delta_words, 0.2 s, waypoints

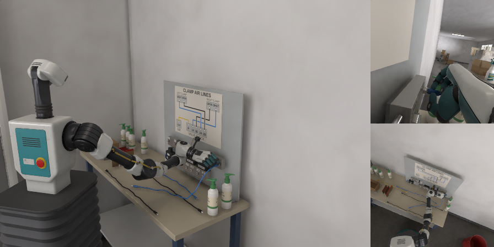R 171 625 1474, 72 67 -16, 36 -56 -74, 1, tips 14 35 106, 18 57 109, 6 45 63, -10 43 56, -22 42 51. Base. Camera 809, 0 26 97, 100 0 0

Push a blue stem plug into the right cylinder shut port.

R down 1 near 1 tipaway 0 open 7t499495500i499506500m500499500r500500500l500500500 B500500500
